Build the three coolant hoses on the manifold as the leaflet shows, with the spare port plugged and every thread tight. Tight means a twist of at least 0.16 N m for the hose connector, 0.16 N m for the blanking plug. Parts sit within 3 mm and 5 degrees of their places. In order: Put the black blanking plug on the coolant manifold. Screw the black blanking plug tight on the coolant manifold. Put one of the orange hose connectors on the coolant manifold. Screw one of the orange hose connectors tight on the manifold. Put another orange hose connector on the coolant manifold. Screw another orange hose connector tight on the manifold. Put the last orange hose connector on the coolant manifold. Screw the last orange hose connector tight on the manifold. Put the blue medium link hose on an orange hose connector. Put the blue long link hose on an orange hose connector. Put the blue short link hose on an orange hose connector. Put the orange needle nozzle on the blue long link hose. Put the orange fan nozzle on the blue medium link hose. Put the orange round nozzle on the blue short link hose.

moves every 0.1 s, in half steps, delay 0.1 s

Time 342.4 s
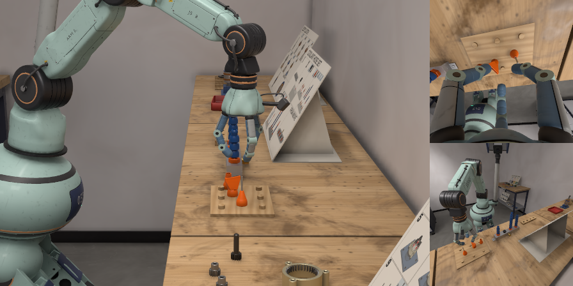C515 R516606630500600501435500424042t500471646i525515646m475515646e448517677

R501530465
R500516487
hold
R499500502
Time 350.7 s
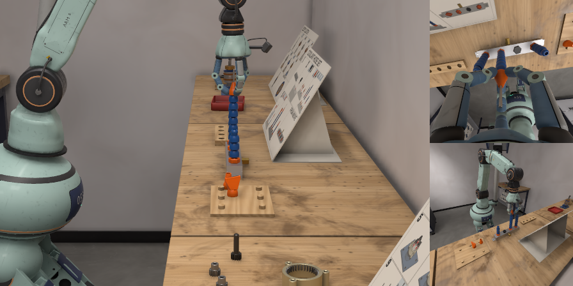C515 R514584718504600499435502424018t500483646i514508645m484509644e429497711

R500494500
R500494500
hold
hold
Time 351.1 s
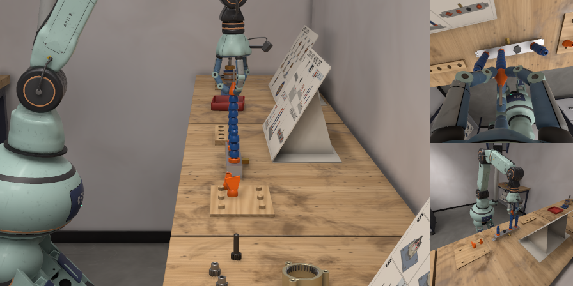C515 R514583718503600499435502424019t500483646i514508646m483509645e429497711

Rt500509496i488493494m511494495
Rt500499500i499500500m501500500
Rt500498500i502501500m498501500
Rt500496500i503502500m497502500
Rt500489500i510506500m491505500
Rt500488500i511507500m489506500
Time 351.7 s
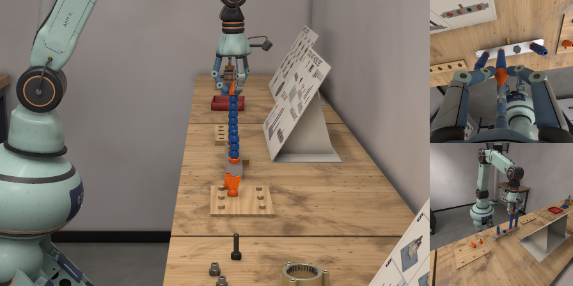C515 R514583718504600499435502424029t500477646i518510646m479512646e429497711

Rt500492500m493504501
Rt500497500
hold
hold
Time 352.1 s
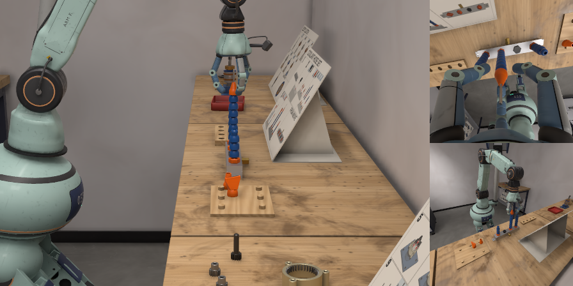C515 R514583718503600499435502424047t500469646i527516646m472516647e429497711

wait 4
R500492500
R500478500
R501460498501500503500
R503440499502500505500
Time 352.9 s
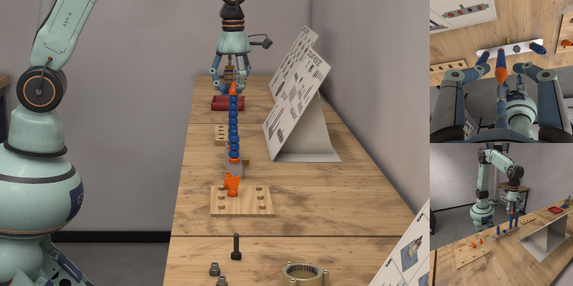C515 R514579718503600499435502424047t500469646i527516646m472516647e428496711

R513446478501502507500
R532472444
R540510417499504502500
R535542406500504500500
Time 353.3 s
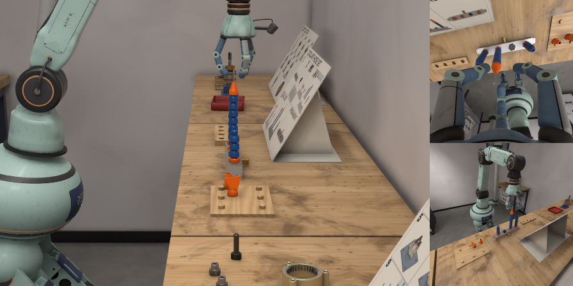C515 R518571710500600500434500425047t500469646i527516646m472516647e433499708

R523560402500504500500
R513566400
R506566401498504499500
R499564402499504497500
